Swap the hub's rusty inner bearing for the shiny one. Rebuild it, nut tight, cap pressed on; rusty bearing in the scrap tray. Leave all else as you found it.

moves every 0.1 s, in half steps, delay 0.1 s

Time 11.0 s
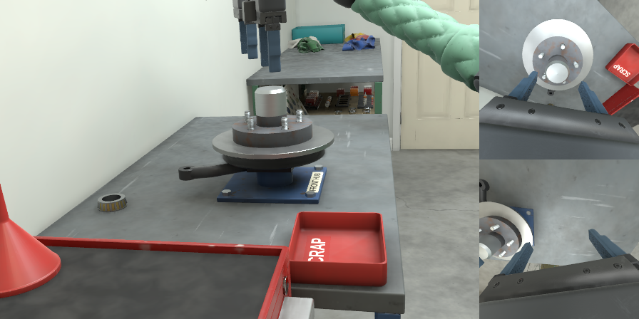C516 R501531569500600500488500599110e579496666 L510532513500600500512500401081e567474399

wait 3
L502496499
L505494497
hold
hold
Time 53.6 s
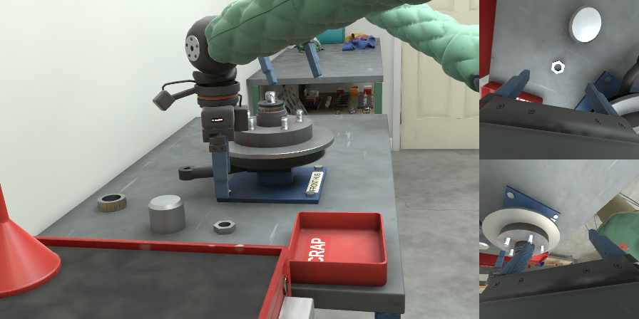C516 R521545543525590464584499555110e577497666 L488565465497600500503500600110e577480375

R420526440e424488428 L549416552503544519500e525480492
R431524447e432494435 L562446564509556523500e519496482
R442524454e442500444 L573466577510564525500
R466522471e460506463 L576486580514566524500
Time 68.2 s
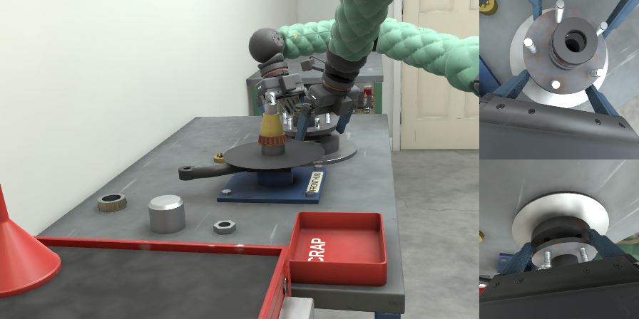C516 R525579583524590464584500554110e601532691 L539578561476590537584500554110e562469429

R500448500 L503446495
R501424488e488474491 L502420494
R498408477498498499460e481460485 L499402487
R495406457498498499460e465452474 L497396472502500501500
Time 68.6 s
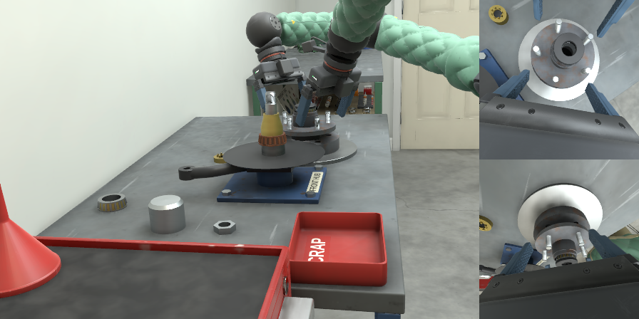C516 R524564581524590463584500554110e600526689 L539563559476590537584500554110e566465422

R492418436497498497460e453444465 L491400456504498501465
R487438416495496497473e440442453 L486414436
R484452403495496497500e433444447 L480430418503498503500
R485464397495496497500e428452442 L477450405503498503500
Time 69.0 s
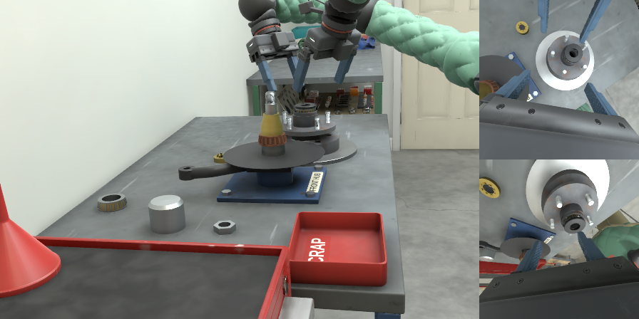C516 R521550564527588461583500556062e588514680 L535545546474588539583500555084e573464404

R484470397493498496500e431454439 L477468399503498503500
R484472401493498496500e434460437 L476482401505498503500
R484470401493496496500e433462433 L477486399505496503500
R485472399493496496500e432466429 L475486396503496503500
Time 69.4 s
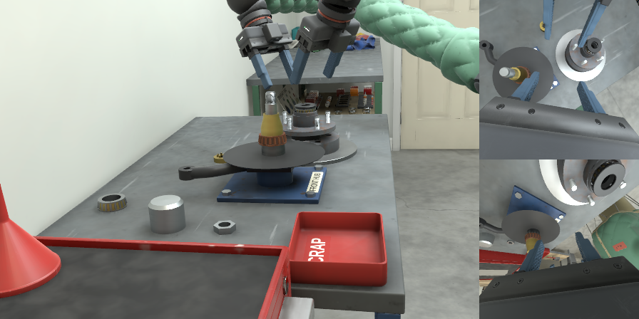C516 R516544542531585458581500559062e574503667 L529540524472586542582500557075e581470382

R485472397493496496500e433470425 L476488395503498503500
R487476399495498497500e435476425 L475488396503498503500e534546416
R486484403495498497500e437484426 L475486396503496503500e538546419
R488508420495498497500e444496438 L476486395505496503500e541552420
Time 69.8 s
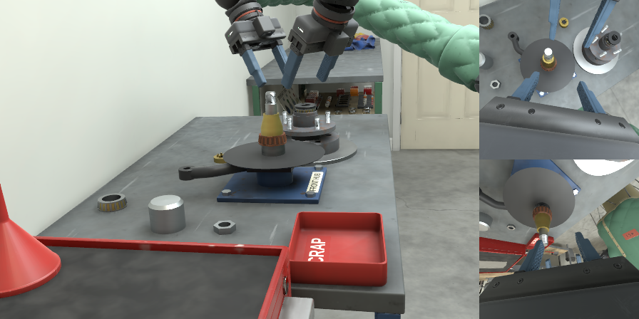C516 R512540520535582455579500561062e561497651 L523537501469584544581500559075e591479361

R492534444497498497500e456512455 L476490395505498503500e542556424
R497538470e470514474 L473488396503498503500
R501530490 L475488398503496503500
R502516499498500501500 L478488408503496505500
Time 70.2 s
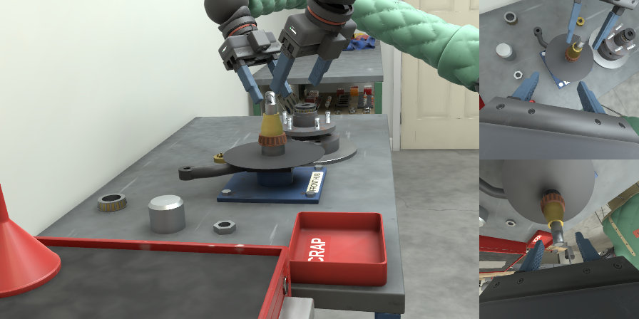C516 R511547512536581454579499561062e556498646 L517536478466582546580499560075e602491345

R502508501 L482492419
L487502447501498502500
R501502502 L493512471
L497514489500500500500
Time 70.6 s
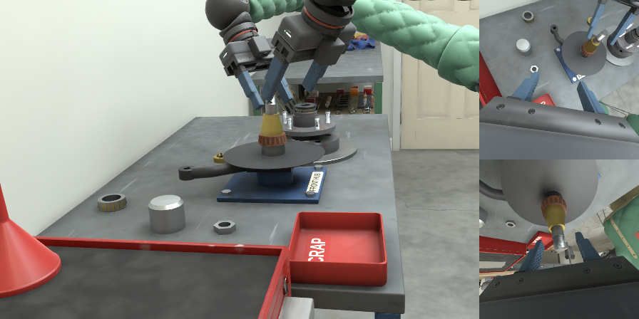C516 R511549511536581454579500561062e556499646 L514536465464580547579500561075e608498337

L501510498
Le493498504
hold
hold
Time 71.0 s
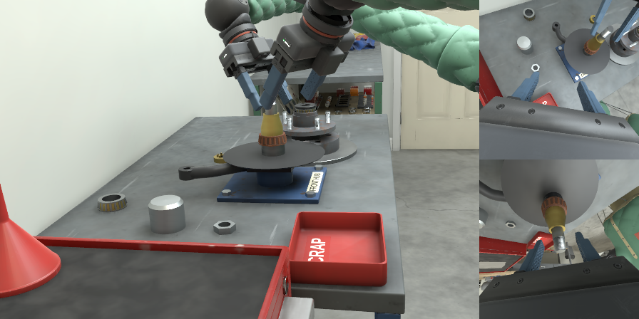C516 R511549511536581454579500561062e556499646 L513538464464581547579500561075e608498337

hold
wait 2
L501498502
R501496502 L503498505
hold
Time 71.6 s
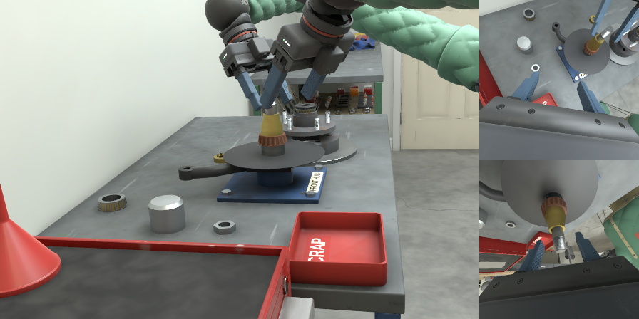C516 R511549512536581454579500561062e556499646 L513538464464581547579500561075e608498337

L501496502
hold
hold
R502516501
R503534503
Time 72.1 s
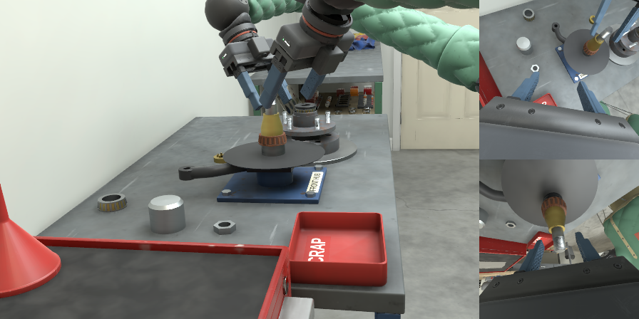C516 R511549512536581454579500561062e555500646 L513538465464581547579500561075e608498337

R503540503
R502536501e486516492
R500530500e488510491
R502520501
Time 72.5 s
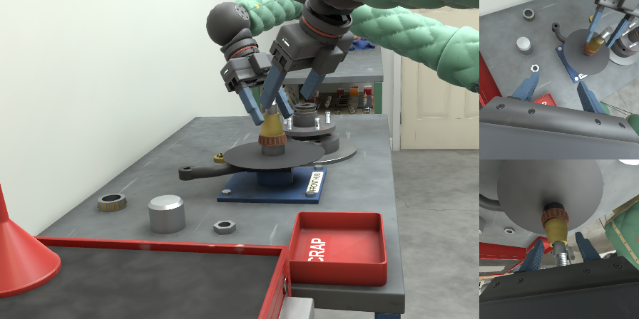C516 R511558512536581454579500561062e554503647 L513538465464581547579500561075e608498337

R502512501
R502506501500500500460
R502504501500500500460
R502502501500500500460
